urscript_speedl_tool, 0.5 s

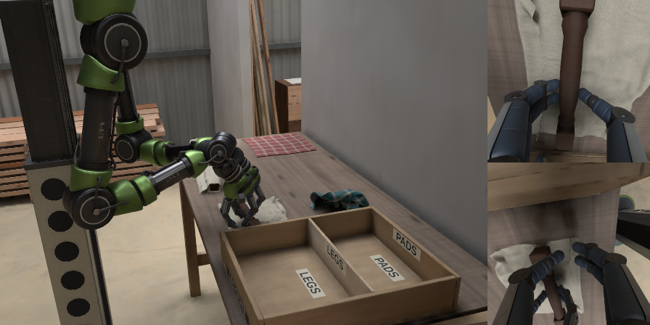R -40 623 1169, -3 100 1, -98 -3 -21, 13, tips 0 -15 145, 12 14 146, -12 16 146. L -18 652 1300, -1 100 0, 97 1 23, 25, tips 0 21 145, 12 -21 146, -12 -21 147. Base. Camera 685, -2 35 94, 100 4 0

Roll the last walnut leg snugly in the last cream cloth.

speedl(in_tool([-0.016, -0.004, 0.040, -0.05, 0.04, 0.01]), a=5) # right
rq_move(233) # right
set_thumb([0.000, -0.006, 0.005]) # right
set_index([0.000, 0.005, 0.005]) # right
set_middle([0.000, 0.000, 0.003]) # right
speedl(in_tool([0.002, 0.021, -0.005, 0.00, 0.00, 0.00]), a=5) # left
rq_move(234) # left
set_thumb([0.000, 0.000, 0.000]) # left
set_index([0.000, 0.000, 0.000]) # left
set_middle([0.000, 0.000, 0.000]) # left
set_base([0.000, 0.000, 0.000])
